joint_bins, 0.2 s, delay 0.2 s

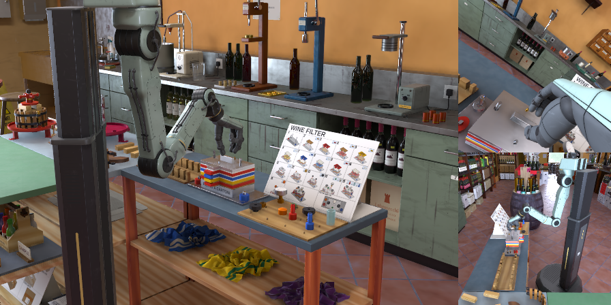R joints -59 3 123 -12 -89 17, 352 406 168, 2 3 -100, 78 63 3, 31, tips 19 31 148, 31 82 150, 8 82 150, -13 50 73. Torso joints 699. Base. Camera 353 -1784 763, 0 96 -27, 100 0 -1

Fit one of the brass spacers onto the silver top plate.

144 121 130 118 129 139 81 128 128 128 128 128 128 128 128 128 128 128 128 128 128 128 128
